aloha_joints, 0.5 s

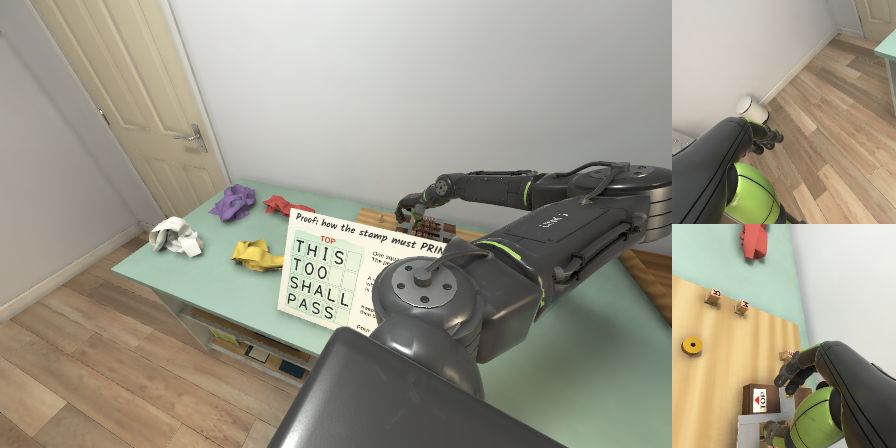R joints 74 130 -103 94 104 -28 -24, 139 -710 119, -8 -14 -99, 93 -38 -2, 36, tips 15 21 124, 24 72 125, 6 72 125, -10 40 66, -22 39 60. L joints 90 52 -56 100 69 -97 40, 524 267 375, 0 0 -100, -100 0 0, 96, tips 15 12 123, 21 -106 124, 4 -106 125, -13 -107 122, -28 -104 102. Torso joints 455. Base. Head -60 40. Camera 62 -75 614, 38 -66 -65, -87 -50 0
[1.576, 0.901, -0.977, 1.744, 1.207, -1.694, 0.703, 1.00, 0.015, 0.012, 0.123, 0.021, -0.106, 0.124, 0.004, -0.106, 0.125, -0.013, -0.107, 0.122, -0.028, -0.104, 0.102, 1.294, 2.267, -1.796, 1.649, 1.823, -0.486, -0.415, 0.38, 0.015, 0.021, 0.124, 0.024, 0.072, 0.125, 0.006, 0.072, 0.125, -0.010, 0.040, 0.066, -0.022, 0.039, 0.060, 0.455, 0.000, 0.000, 0.000, -1.052, 0.701]

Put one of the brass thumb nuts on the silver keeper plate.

[1.576, 0.902, -0.977, 1.744, 1.207, -1.694, 0.704, 1.00, 0.015, 0.012, 0.123, 0.021, -0.106, 0.124, 0.004, -0.106, 0.125, -0.013, -0.107, 0.122, -0.028, -0.104, 0.102, 1.461, 2.244, -1.803, 1.683, 1.976, -0.684, -0.777, 0.38, 0.015, 0.021, 0.124, 0.024, 0.073, 0.125, 0.006, 0.072, 0.125, -0.010, 0.041, 0.066, -0.021, 0.039, 0.060, 0.455, 0.000, 0.000, 0.000, -1.050, 0.700]
